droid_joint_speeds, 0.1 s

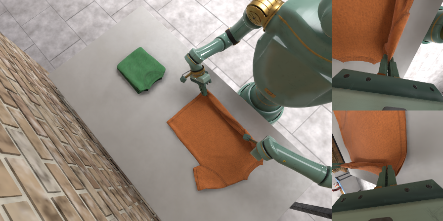R joints -5 17 12 122 101 -125 -124, 338 -230 871, 16 58 -80, 2 -81 -59, 3. L joints 69 38 -87 111 112 -107 16, 353 147 884, -23 0 -97, -97 0 23, 4. Torso joints 364. Base. Camera 729 3 1979, -16 -26 -95, -74 67 -6

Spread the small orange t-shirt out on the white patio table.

[0.08, -0.01, -0.05, -0.12, -0.16, 0.11, 0.35, 0.95, 0.02, -0.25, 0.02, -0.71, 0.42, -0.12, -0.41, 0.99, 0.000, 0.000, 0.000, 0.00]
